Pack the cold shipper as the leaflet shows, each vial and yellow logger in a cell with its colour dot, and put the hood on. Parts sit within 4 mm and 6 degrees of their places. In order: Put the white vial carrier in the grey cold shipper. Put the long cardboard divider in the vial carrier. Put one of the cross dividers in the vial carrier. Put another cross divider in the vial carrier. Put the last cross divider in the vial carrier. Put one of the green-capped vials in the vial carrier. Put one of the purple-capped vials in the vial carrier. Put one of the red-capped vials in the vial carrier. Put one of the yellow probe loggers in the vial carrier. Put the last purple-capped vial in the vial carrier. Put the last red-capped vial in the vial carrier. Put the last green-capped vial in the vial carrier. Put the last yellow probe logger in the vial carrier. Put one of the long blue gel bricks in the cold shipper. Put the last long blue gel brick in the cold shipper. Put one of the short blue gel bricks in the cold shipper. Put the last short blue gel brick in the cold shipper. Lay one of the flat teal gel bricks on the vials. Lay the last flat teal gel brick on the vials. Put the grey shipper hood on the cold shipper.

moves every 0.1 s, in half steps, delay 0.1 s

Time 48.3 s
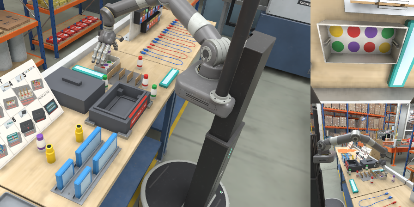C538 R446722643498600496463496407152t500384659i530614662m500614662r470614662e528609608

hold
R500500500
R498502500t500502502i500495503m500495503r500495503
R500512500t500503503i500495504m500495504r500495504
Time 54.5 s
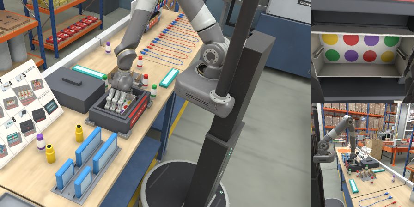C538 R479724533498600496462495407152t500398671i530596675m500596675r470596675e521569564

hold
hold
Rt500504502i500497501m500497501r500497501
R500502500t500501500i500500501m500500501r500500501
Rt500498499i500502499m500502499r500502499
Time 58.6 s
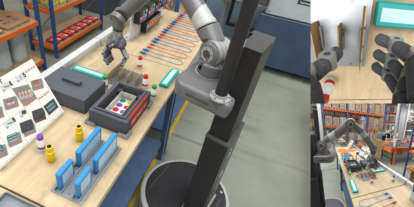C538 R460717622494600503407493537052t500455676i530531678m500531678r470531678e531580591

R499516504t500512500
Rt500501500i500499500m500499500r500499500
Rt500503499i500497499m500497499r500497499
R500500500500500500500t500506500i500499500m500499500r500499500
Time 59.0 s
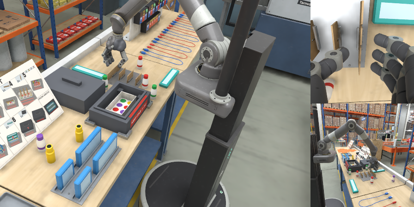C538 R460719623493600503408492538042t500463676i530529678m500529678r470529678e530581592

R500502500t500505499i500498500m500498500r500498500
R498510498t500505500i500496500m500496500r500496500
R499520496t500505500i500495500m500495500r500495500
R499530496i500495500m500495500r500495500
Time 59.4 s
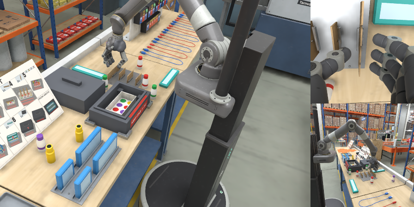C538 R460721622493600503408492538033t500468676i530525678m500525678r470525678e529583592

R498532498t500505500i500495500m500495500r500495500
R498528498t500505500i500495500m500495500r500495500
R498518500t500505500i500495500m500495500r500495500
R500510500t500505500i500495500m500495500r500495500
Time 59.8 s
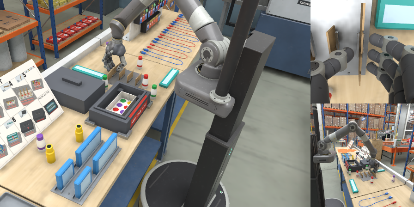C538 R459727622493600503408493538022t500474676i530519678m500519678r470519678e526586593

Rt500505500i500495500m500495500r500495500
Rt500505500i500495500m500495500r500495500
Rt500505500i500495500m500495500r500495500
Rt500505500i500495500m500495500r500495500
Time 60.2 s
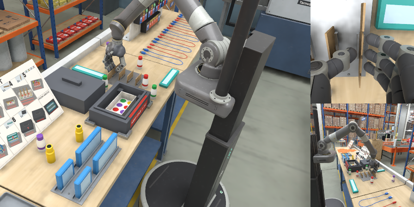C538 R459728622493600503408492538011t500479676i530513678m500513678r470513678e526586593

Rt500505500i500495500m500495500r500495500
Rt500505500i500495500m500495500r500495500
Rt500505500i500496500m500496500r500496500
Rt500505500
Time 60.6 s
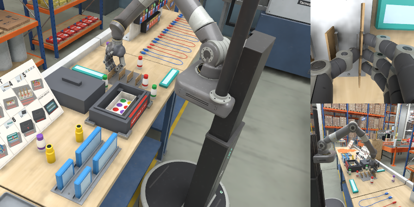C538 R459728622493600503408492538001t500484676i530509678m500509678r470509678e526586593

R500496500t500502499i500499499m500499499r500499499
R500478500t500505497i500497498m500497498r500497498
R501456496t500508496i500495498m500495498r500495498
R506432485i500495498
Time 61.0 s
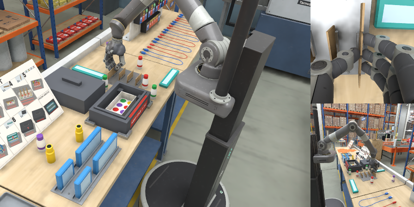C538 R459723621493600503408492538000t500485675i530508678m500508678r470508678e528583592

R507414469
R513414442498500502500t500508496
R520422414
R524438397496500499500e537438445
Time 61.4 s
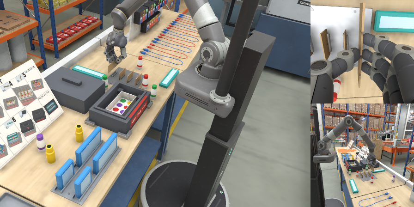C538 R462707612492600502408491538000t500485675i530507678m500507678r470507678e534572585

R524452388496500499500e533448446
R524464385496500499500
R523470380496500499500
R526476379496500501500
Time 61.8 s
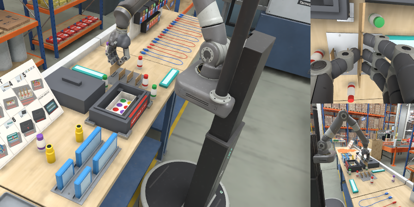C538 R467696587491600501408492538000t500485675i530507678m500507678r470507678e541559572

R526482379496500501500
R528490379496500499500
R526496379496500499500
R526506379496500501500
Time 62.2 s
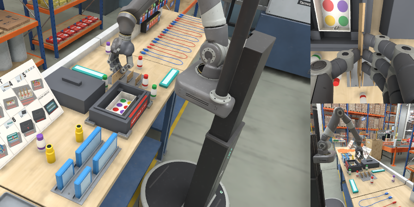C538 R473693560491600499408492538000t500485675i530507678m500507678r470507678e546552558

R525518383496498501500
R522538404496500501500
R514554429
R507554461496500499500
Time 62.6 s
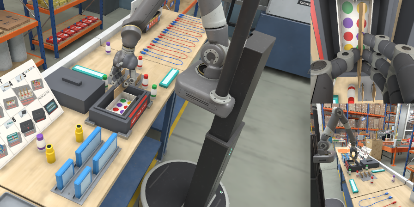C538 R478701535490599497408492538000t500485675i530507678m500507678r470507678e542551549

R504540484
R503522497
hold
hold
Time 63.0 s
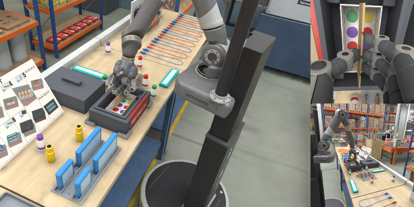C538 R479706533490599496408492538000t500485675i530507678m500507678r470507678e537554549

hold
R500500502
R500504502502500502500
R499508504503500505500
R499508504505500507500
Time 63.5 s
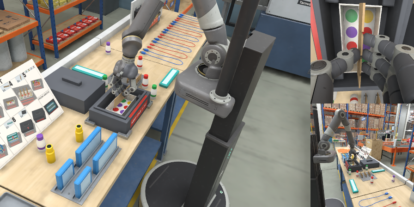C538 R479707533488599497408490538000t500485675i530507678m500507678r470507678e536554548

R500508502505500507500
R500508500
R500510500
R500510502
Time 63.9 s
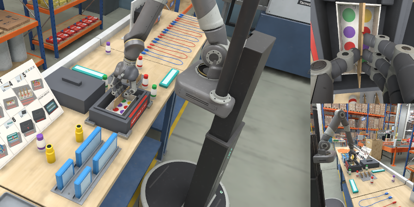C538 R479709534485599498409487538000t500485675i530507678m500507678r470507678e536554545

R501508504
R503506505
R503508505
R502510502t500508498m500495498r500495498
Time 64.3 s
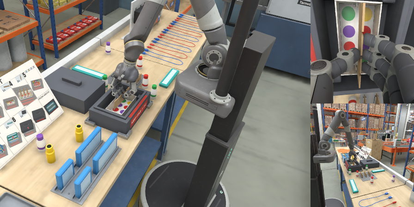C538 R479711535485599498408487538000t500485675i530507678m500507678r470507678e534555545

R502512502
R500510500
R500510498504500499500
R499510496507500497500
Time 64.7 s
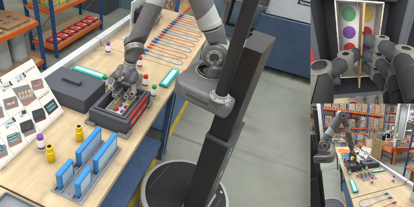C538 R479714535485599499408487538000t500485676i530507678m500507678r470507678e531556544

R497510493509500496500
R497510495507500497500
R497508497506500499500
R498510500504500499500
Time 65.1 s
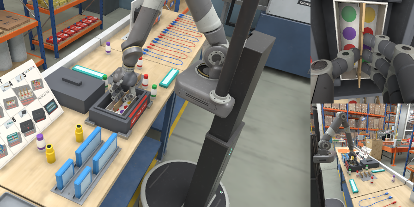C538 R478716534487599504408487537000t500485676i530507678m500507678r470507678e529557539

R500510498
R500512500
R502512500
R500510500
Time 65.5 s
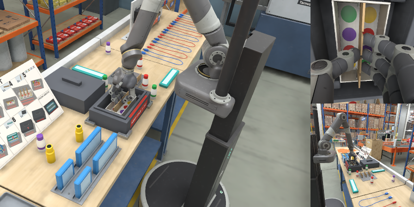C538 R478718534488599505408487537000t500485676i530507678m500507678r470507678e526559536

R500510500
R500510500
R500510500
hold
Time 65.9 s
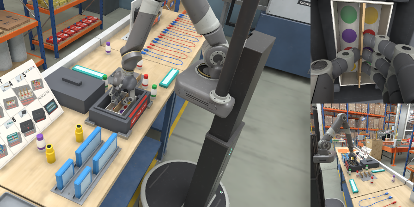C538 R478720533488599505408487537000t500485676i530507678m500507678r470507678e524560535

hold
hold
R502500500t500507497i500496499m500496498r500496498
Rt500503498i500499499m500498499r500498499
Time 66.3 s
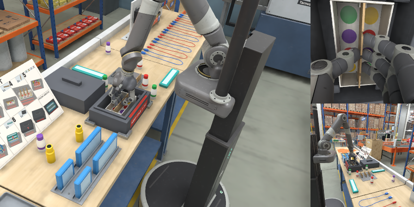C538 R478721533488599505408487537000t500485676i530507678m500507678r470507678e523561535

Rt500499500i500501500m500501500r500501500
Rt500498500i500502500m500502500r500502500
R500498500t500497500i500503500m500503500r500503500
R500494500t500496500i500504500m500504500r500504500
R500480500t500495500i500507500m500508500r500508500
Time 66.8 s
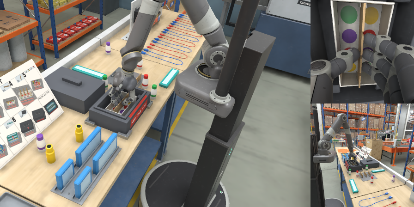C538 R478721533488599505408487537003t500483676i530510678m500510678r470510678e524561535

R502466502t500498500
R502452509499500496500
R503442515495500493500
R503450521494500488500i500501500
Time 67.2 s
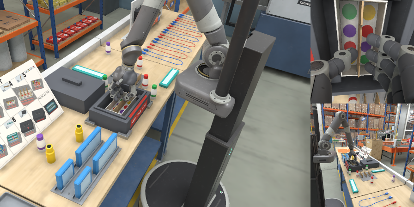C538 R479712534490599505408488537013t500480676i530516678m500517678r470517678e530557538

R504468526495500487500
R501484515
hold
R500500500498500500500
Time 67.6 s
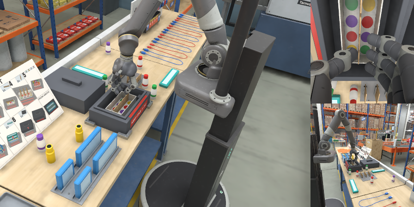C538 R479706538496600502407496537013t500480676i530517678m500517678r470517678e536554546

hold
hold
Ri500501500r500501500
Rt500490504i500516504m500511503r500515504
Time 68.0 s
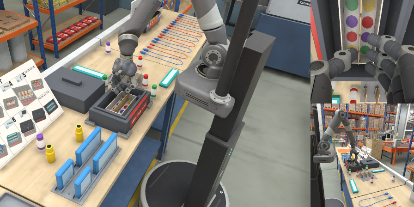C538 R479706538496600501407496537013t500480676i530517678m500517678r470517678e536554547

Rt500469508i500549506m500534507r500548506
Rt500447505i500581495m500555504r500581495
Rt500440498i500580483m500557498r500581483
Rt500452493i500555480m500544493r500556480
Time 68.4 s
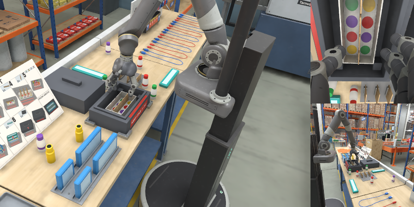C538 R479706538496600501407496538105t500437683i530589679m500566684r470589679e536554547

Rt500471493i500527486m500525494r500527485
Rt500486496i500516489r500516489
Rt500493498i500512490r500511491
R502498502500502500500t500501499m500497500r500509492
